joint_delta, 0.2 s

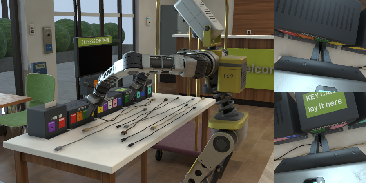R joints 87 33 -102 91 59 -65 71, 572 -145 55, 49 -3 -87, -5 -100 1, 10. L joints 100 47 -122 87 -105 43 -132, 593 281 56, 50 -2 -86, -4 -100 0, 10. Torso joints 388. Base. Camera -417 1743 523, 44 -88 -20, -89 -45 0

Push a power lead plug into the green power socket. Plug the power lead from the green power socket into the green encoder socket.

R495494501481487515497490 L492485504475506495491490 B500500500
